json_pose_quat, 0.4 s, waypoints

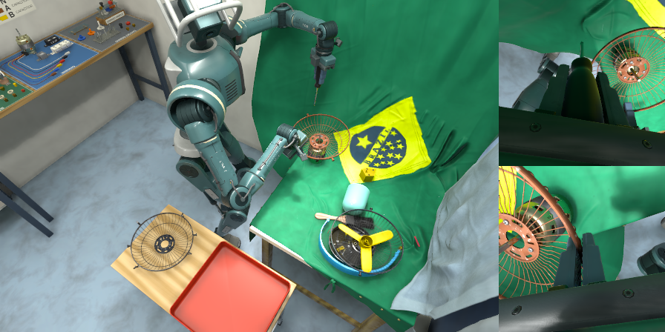R 399 -42 849, 31 34 -89, -61 -65 -46, 4. L 449 215 1047, 0 -2 -100, 54 -84 1, 29. Base. Camera 340 -892 1820, -12 61 -78, 99 15 -4
{"right": {"position": [0.399, -0.042, 0.849], "rotation": [0.220, -0.904, 0.357, -0.082], "gripper": 0.004}, "left": {"position": [0.449, 0.215, 1.047], "rotation": [0.008, 0.960, 0.281, -0.004], "gripper": 0.029}, "base": [0.000, 0.000, 0.000]}

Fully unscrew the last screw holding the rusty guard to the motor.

{"right": {"rotation": [0.221, -0.904, 0.357, -0.083], "gripper": 0.000}, "left": {"position": [0.449, 0.233, 1.048], "rotation": [0.004, 0.973, 0.232, -0.005], "gripper": 0.000}}
